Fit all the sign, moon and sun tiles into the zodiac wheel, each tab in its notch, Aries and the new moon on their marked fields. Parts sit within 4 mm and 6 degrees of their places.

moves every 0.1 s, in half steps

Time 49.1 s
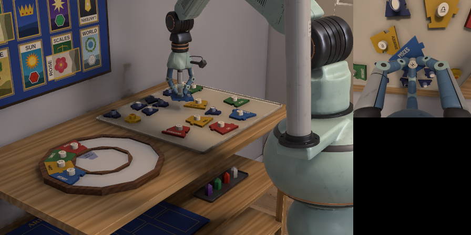C521 R498652700500600500414500448016t500485646i515509646m486508646e535534643

R417498413498440501500
R418500410497440499500
R417500413500442500500
R417500413500440500500
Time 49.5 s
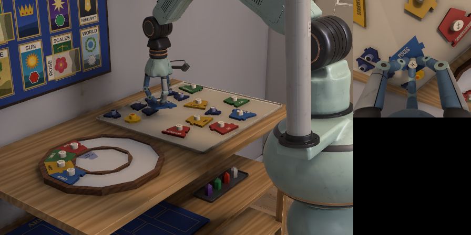C521 R480652681500600500446500416016t500485646i515509646m486508646e525531633

R420500413498440501500
R419500411498440501500
R420500413500440500500
R416500411500440500500
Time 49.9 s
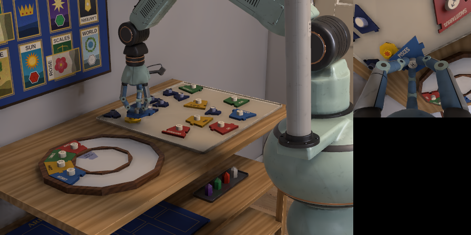C521 R462652661500600500490500400016t500485646i515509646m486508646e516532623

R420500413500442500500
R420500413498440501500
R420502413498440501500
R422506417498444501500
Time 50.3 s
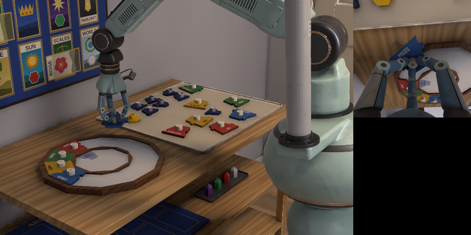C521 R445652642501600500535500406016t500485646i515509646m486508646e507536612

R428512422500448500500t500510495i489493494m512491493
R444520441500460500500t500511495i487492493m514491492
R465524463498474501500
R485522483499488503500t500510495i489493494m512492493
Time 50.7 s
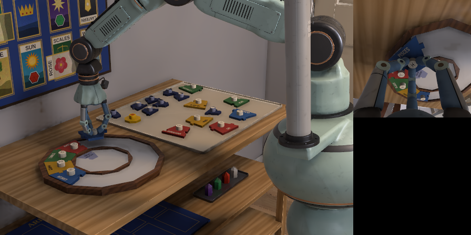C521 R433656629501600499562499421016t500485646i515509646m486507646e500544605

R495518496t500509496i491494495m510493494
R500512500
hold
R500500500500500500500
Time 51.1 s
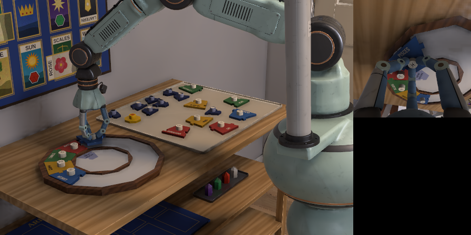C521 R432658628500600500563500423016t500485646i515509646m486507646e500546605

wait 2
R500502500501498502500
R500504500502494503500
R500508500
R500512500
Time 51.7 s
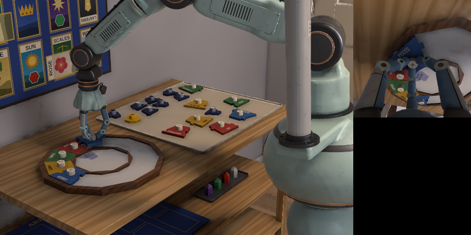C521 R432659628499600500565501424016t500485646i515509646m486507646e500546605

R498514501
R500510500
R500506500
hold
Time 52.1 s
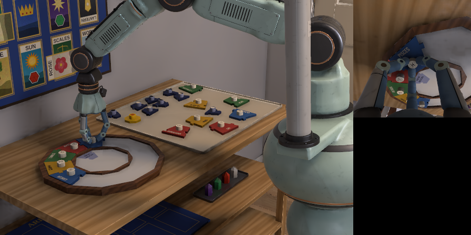C521 R432662628499600500565501424016t500485646i515509646m486507646e499547605

hold
hold
Rt500505498i495497498m505496498
Rt500501500i499500500m501500500
Rt500498500i502501500m498501500
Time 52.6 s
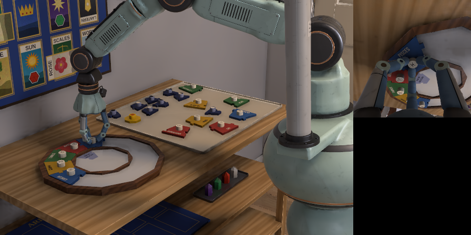C521 R432662628499600500565501424018t500484647i516510647m485508647e499547605

Rt500496500i504502500m497502500
Rt500492499i506503499m494504499
Rt500493500i505503500m494504500
Ri502501500
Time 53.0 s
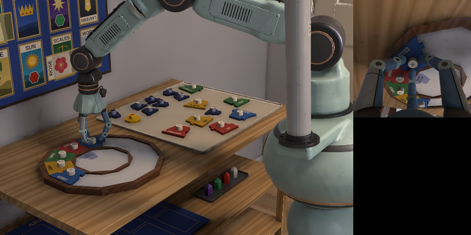C521 R432662628499600500565501424032t500476646i521512646m480512646e499547605

hold
R500498500
R500492500
R504484507
